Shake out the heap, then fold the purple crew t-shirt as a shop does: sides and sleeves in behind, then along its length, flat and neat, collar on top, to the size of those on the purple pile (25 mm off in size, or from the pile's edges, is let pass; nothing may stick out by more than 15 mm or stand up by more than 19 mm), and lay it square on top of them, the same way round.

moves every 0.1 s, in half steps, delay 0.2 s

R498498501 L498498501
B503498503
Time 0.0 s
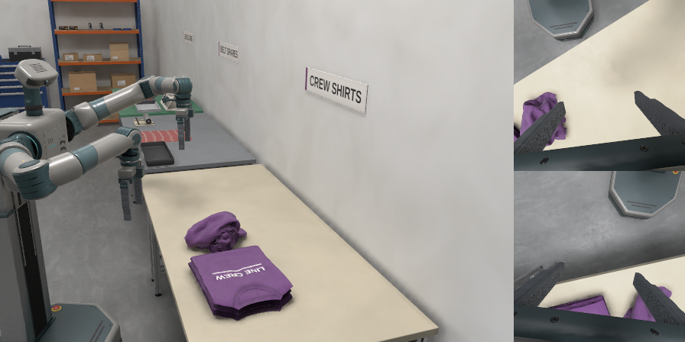C521 R393687633500600500504500600128e342632566 L418665771500600500504500600128e365610837

B510493510
B521485521
B531478531
B541472539
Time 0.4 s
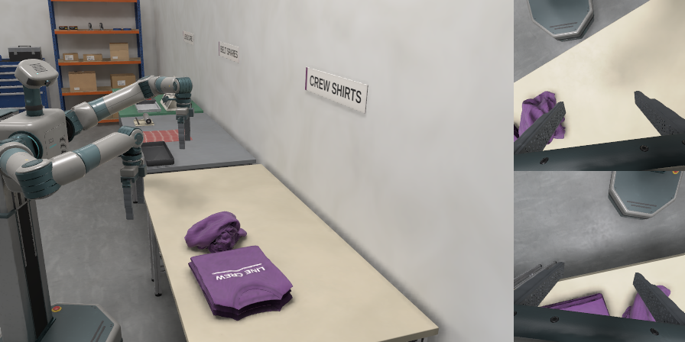C521 R396686634500600500502500600128e345632566 L418665773500600500502500600128e365610837

B548467546
B553464551
B555463554
B555464554
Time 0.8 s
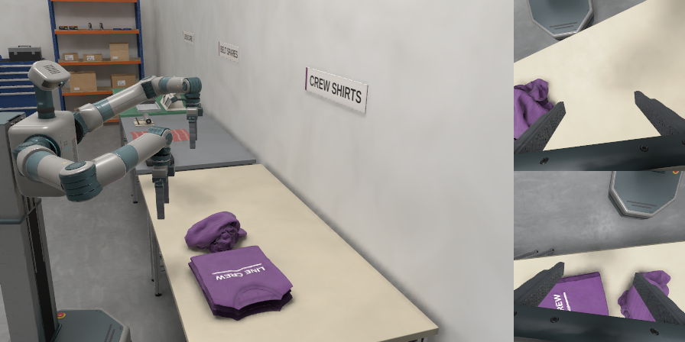C521 R423687637500600500491500600128e376632564 L429665778500600500490500600128e367610835

B552465552
B548468547
L494498501 B542472541
B533477533
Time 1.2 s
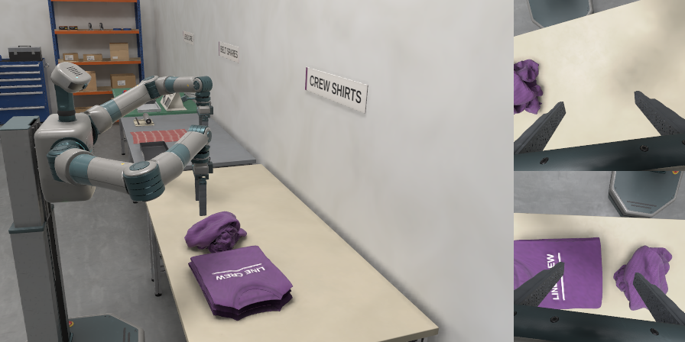C521 R454687647500600500476500597128e419632567 L439665786500600500475500597128e369610834

B523484523
B512491512
hold
hold
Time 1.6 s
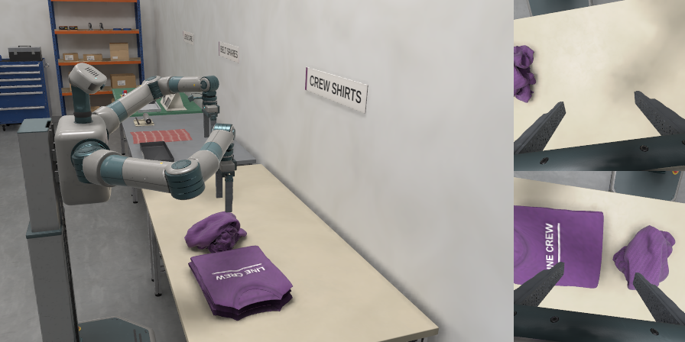C521 R472687654499600500467500595128e447632573 L445665792500600500467500595128e370610834

hold
hold
hold
hold
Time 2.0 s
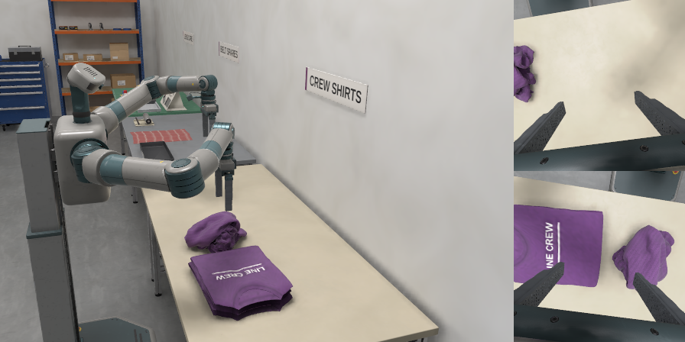C521 R471686654500600500467500594128e449632573 L443665792500600500467500594128e370610834

hold
hold
hold
hold
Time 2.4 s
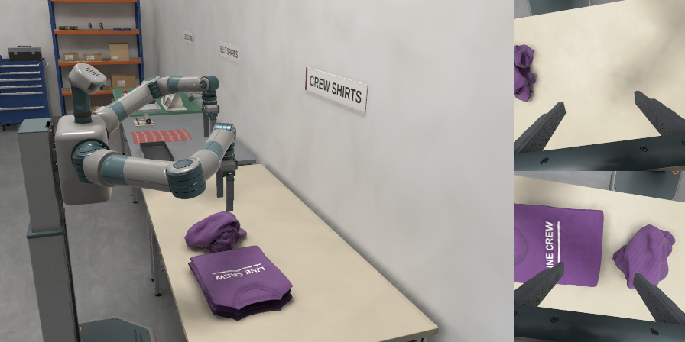C521 R472687654500600500467500594128e449632574 L444665792500600500467500594128e371610834

hold
R493504513500500500497
R487510526500500500491
R479520548
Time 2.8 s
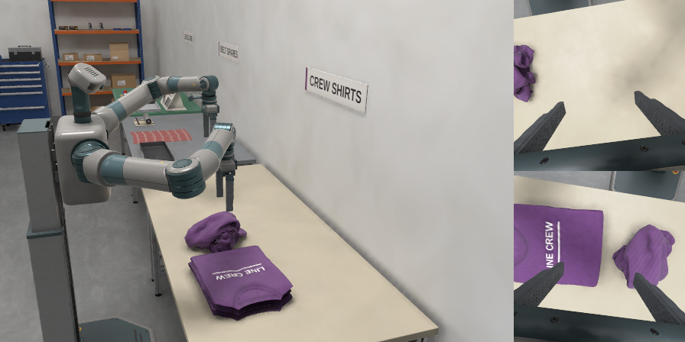C521 R472687654500600500467500595127e449632574 L444665792500600500467500594128e371610834

R473528567500500500493
R470534578
R469538584500500500494
R467538585
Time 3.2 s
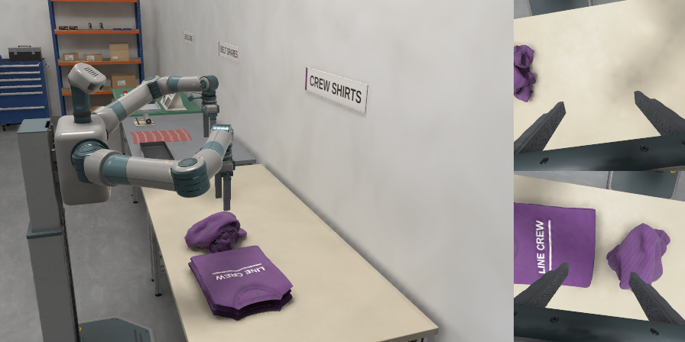C521 R469690662500600500467500594112e452633578 L444665792500600500467500594128e371610834

R467538585502500499493e534510577
R466536583
R468536582502500499494
R466536583
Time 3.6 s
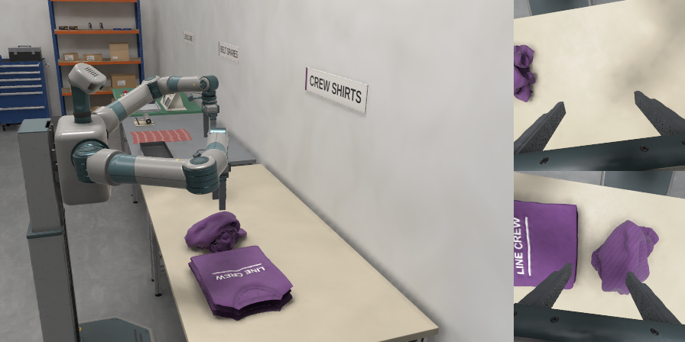C521 R464697676500600500467500595099e458636590 L444665792500600500467500594128e371610834

R468536582500500500497
R473530570
R479524553
R485512531
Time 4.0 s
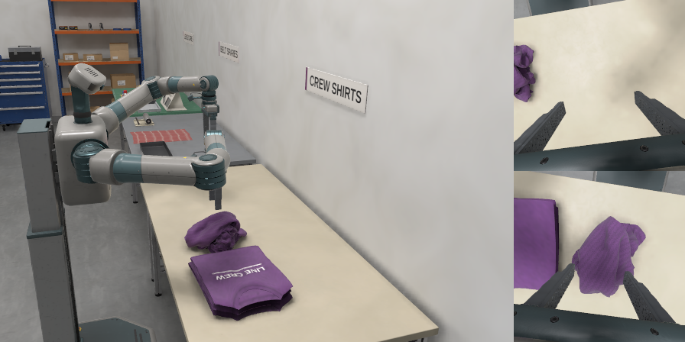C521 R459703690500600500468500595090e463638603 L444665792500600500467500594128e371610834

hold
R497500502
hold
hold
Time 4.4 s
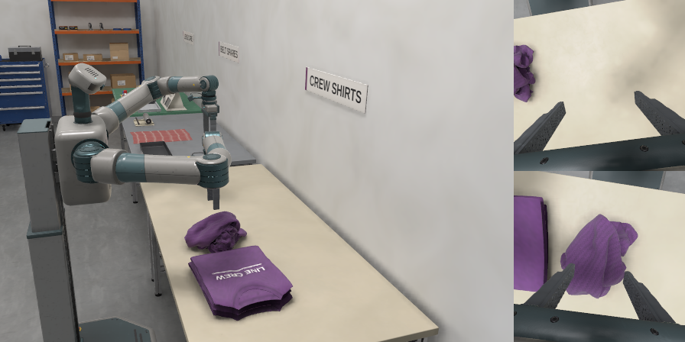C521 R457705695500600499468501595090e464639611 L444665792500600500467500594128e371610834

hold
hold
R496498497
hold
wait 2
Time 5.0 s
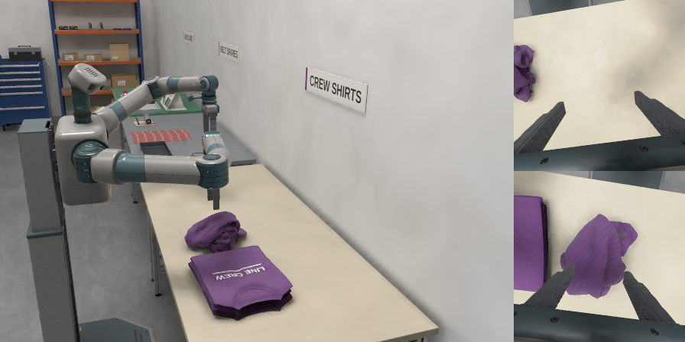C521 R457705695500600500467500595090e464640611 L444665792500600500467500594128e371610834

R498508497500500500497
R496520497500500500494
R495540496
R494556494502500499496
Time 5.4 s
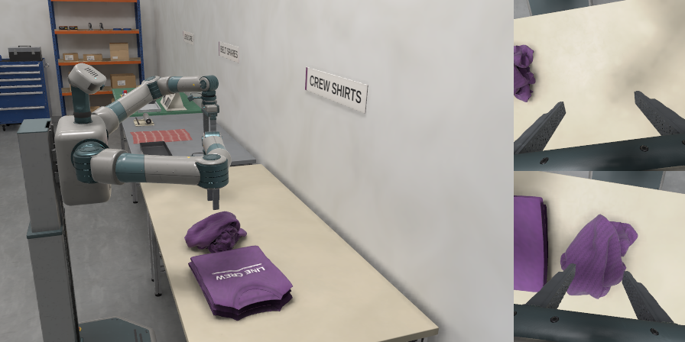C521 R457706695500600500468500595084e464640610 L444665792500600500467500594128e371610834

R494568494
R493572492502500499496
R493572492
R493572495500500500496e497542499
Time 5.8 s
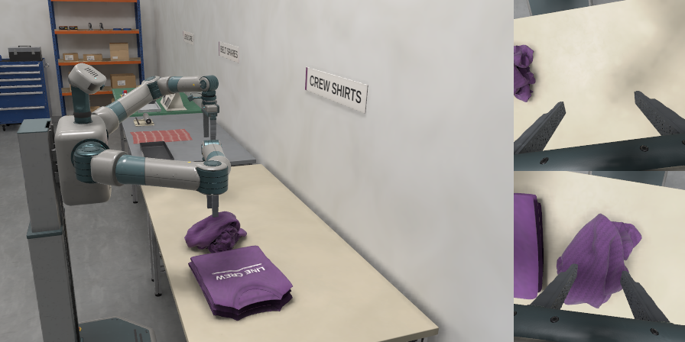C521 R456715694500600500468500595076e464645610 L444665792500600500467500594128e371610834

R493572495e497536504
R493570495e497538502
R494560494
R495546496500500500497
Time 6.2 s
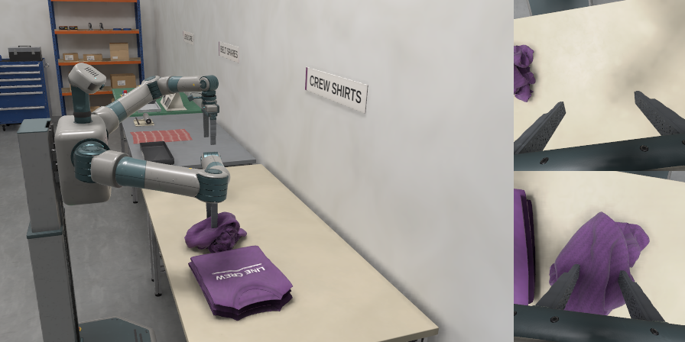C521 R455727693500600500468500595072e464651609 L444665792500600500467500594128e371610834

R498528497
hold
hold
hold
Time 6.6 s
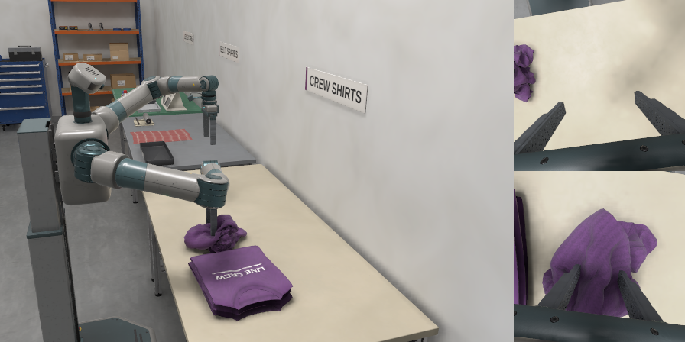C521 R455734693500600500468500595069e463656609 L444665792500600500467500594128e371610834

hold
R497498499500500500490
R497498499500500500490
R497498499500500500490
hold
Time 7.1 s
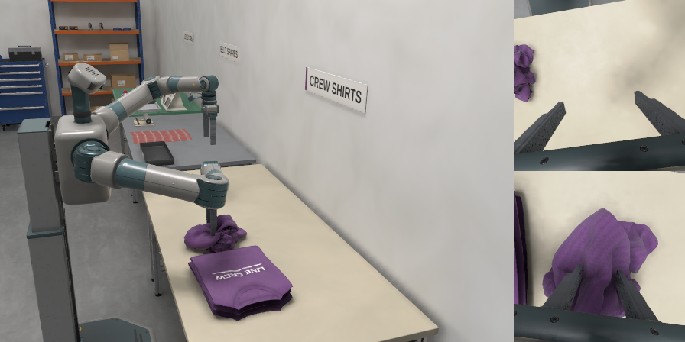C521 R455735693500600500468500595059e463657609 L444665792500600500467500594128e371610834

hold
hold
R499498498502500499490
R499498498502500499490
R499500498500500500492
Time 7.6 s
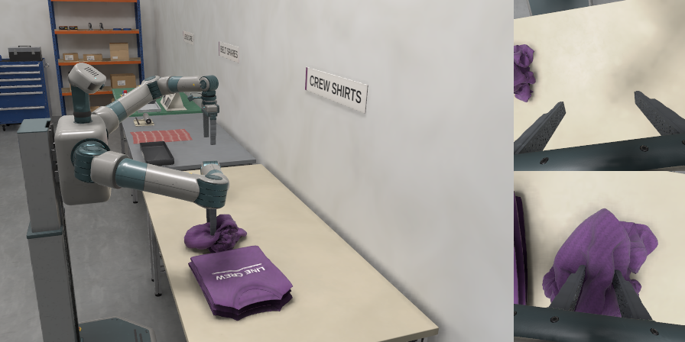C521 R455735693500600500468500595041e463657609 L444665792500600500467500594128e371610834

R497500499
hold
hold
R499498498502500499490
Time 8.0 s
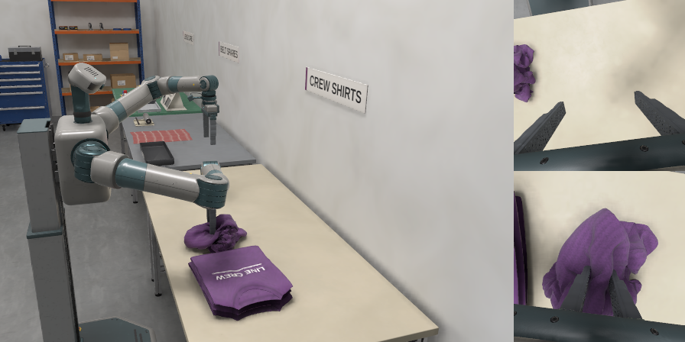C521 R455735693500600500468500595033e463657609 L444665792500600500467500594128e371610834

R499498498502500499490
R499498498500500500492
hold
hold
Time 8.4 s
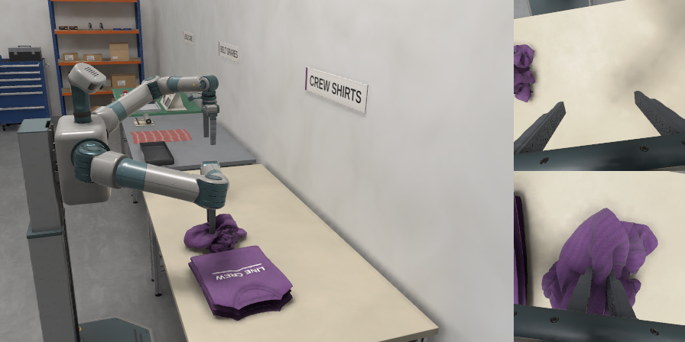C521 R455735693500600500468500595017e463657609 L444665792500600500467500594128e371610834

hold
R499500498500500500492
R499500498502500499492
R499500498502500499494
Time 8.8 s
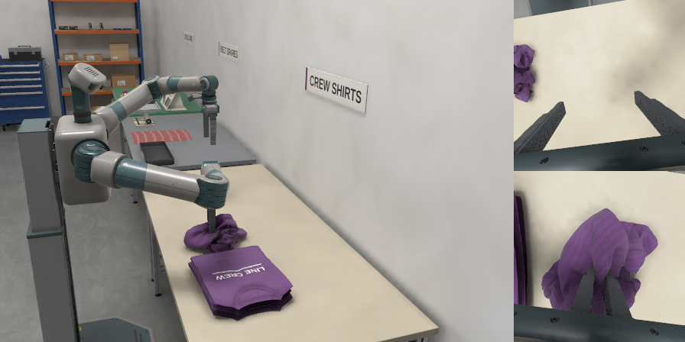C521 R455735693500600500467500595011e463657609 L444665792500600500467500594128e371610834

R499498498500500500494
R497498499500500500495
hold
hold
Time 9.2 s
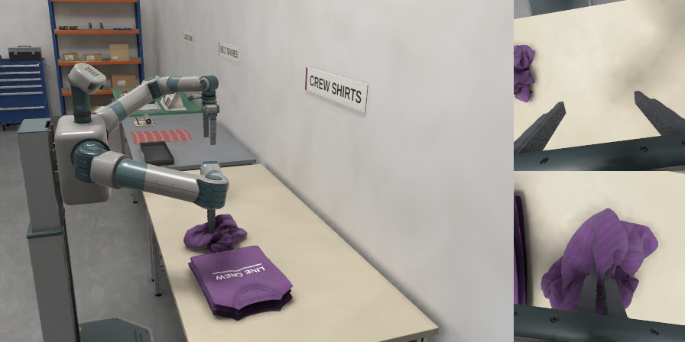C521 R455735693500600500467500595009e463657609 L444665792500600500467500594128e371610834

hold
R500482500
R499464503
R500436504
R499418507
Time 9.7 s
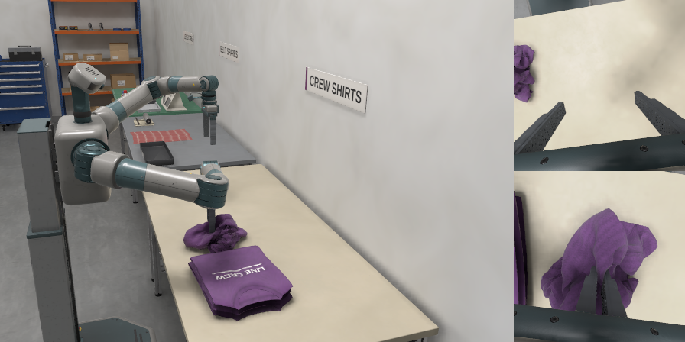C521 R455734693500600500467500595009e463657609 L444665792500600500467500594128e371610834

R499400510
R500390512
R499386519
R499386523e506432527
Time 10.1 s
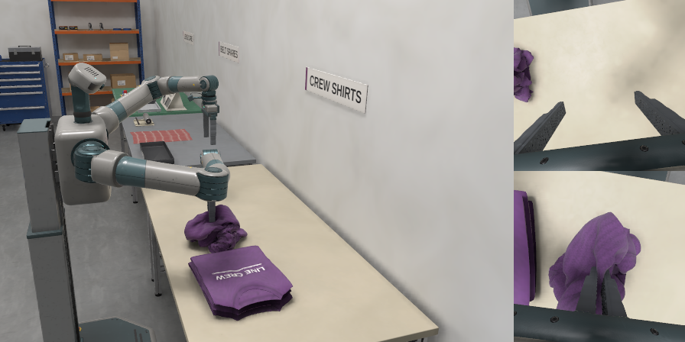C521 R455721694500600500467500595009e464650610 L444665792500600500467500594128e371610834

R499388530e505430534
R496388539
R496390541
R495390544
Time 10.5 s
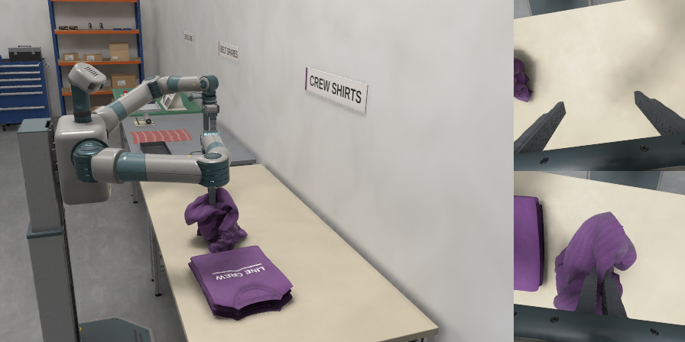C521 R455702698500600500467500595009e465639613 L444665792500600500467500594128e371610834

R495390544
R494390547
R496392546
R496392546e489432554
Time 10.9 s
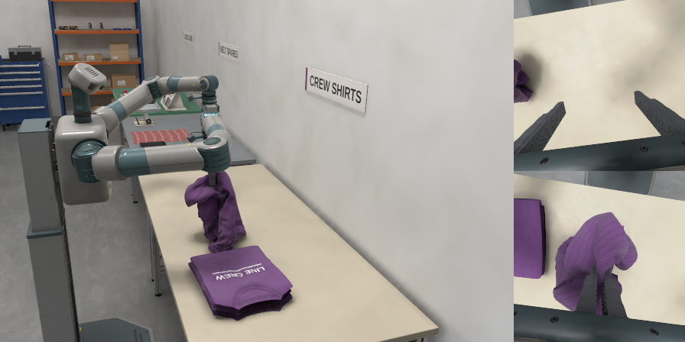C521 R455685706500600500467500595009e465629621 L444665792500600500467500594128e371610834

R495396544
R495402540e481426545
R495418532e479428537
R496436525e481438527
